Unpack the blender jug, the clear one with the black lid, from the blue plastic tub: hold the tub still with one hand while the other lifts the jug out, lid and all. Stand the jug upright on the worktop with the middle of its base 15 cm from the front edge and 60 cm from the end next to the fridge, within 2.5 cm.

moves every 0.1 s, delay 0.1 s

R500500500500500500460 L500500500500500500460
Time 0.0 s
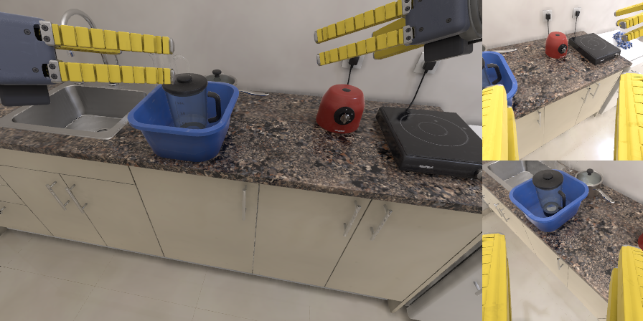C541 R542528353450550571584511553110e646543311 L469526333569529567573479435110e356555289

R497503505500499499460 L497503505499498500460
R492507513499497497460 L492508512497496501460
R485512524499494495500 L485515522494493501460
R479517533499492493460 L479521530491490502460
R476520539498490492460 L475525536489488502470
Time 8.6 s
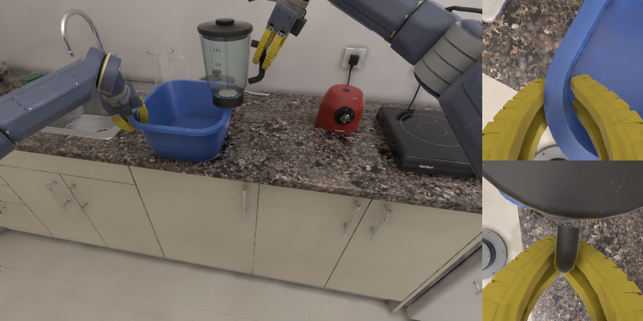C541 R518558423462591517540499592000e587532349 L417605421495588547590484541017e387560314

R552497481500512503500
R551498482500511503500
R550499482500511503500
R549502482500511503500e543512476
R550505482501511502500e542514474
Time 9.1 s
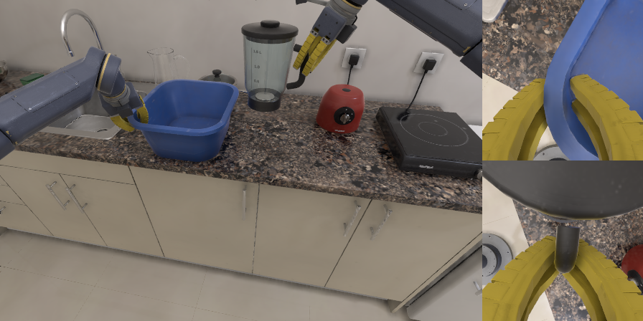C541 R544558413465591524558501581000e614535338 L417605421495588547590484541017e387560314

R548511483502511502500
R546517483502511503500
R542525484501510503500
R537532485501510502500
R530538487501510502500
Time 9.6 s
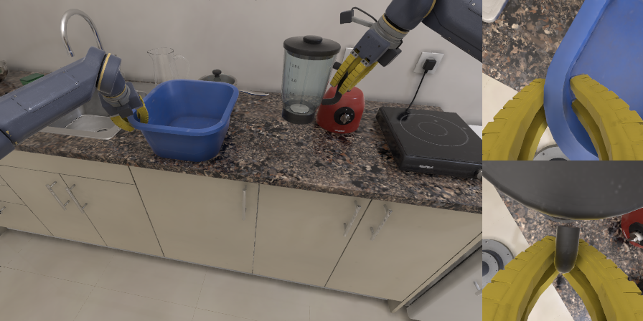C541 R567568404470590531573501568000e634543324 L417605421495588547590484541017e387560314

R522543489502511502500
R515547491503509502500
R509548493503506501500
R505542496
R502532498
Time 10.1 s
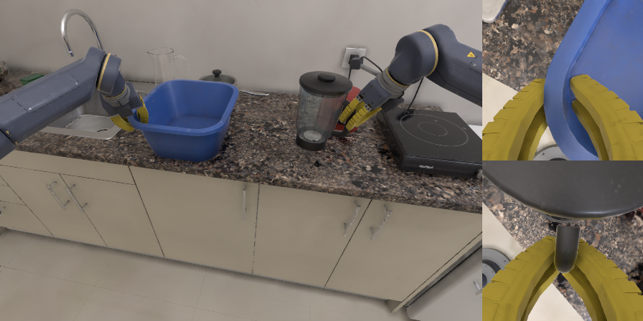C541 R576593400475590536583501556000e644554313 L417605421495588547590484541017e387560314

R501522500502500502500
R501514500
R500508500
R500502500
hold
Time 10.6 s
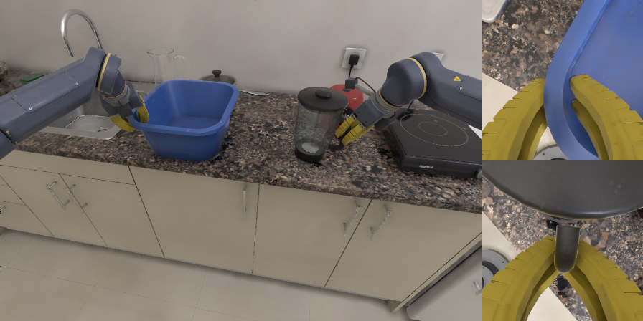C541 R576603400475590536583501556000e645559311 L417605421495588547590484541017e387560314

hold
R500497499501500502500
hold
hold
R500498500
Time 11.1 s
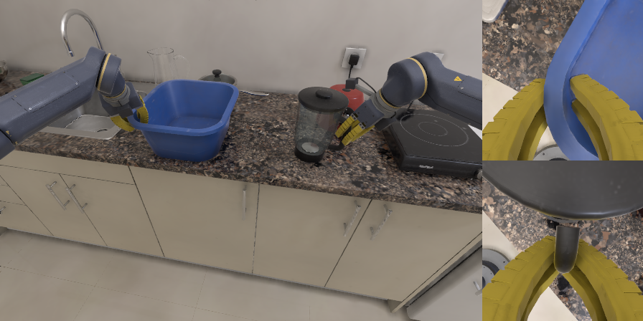C541 R577603400474590535583502556000e645560311 L417605421495588547590484541017e387560314

R500497499501500502500
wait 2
R500498500
hold
R500500500501500500538 L500499500499499501538
hold
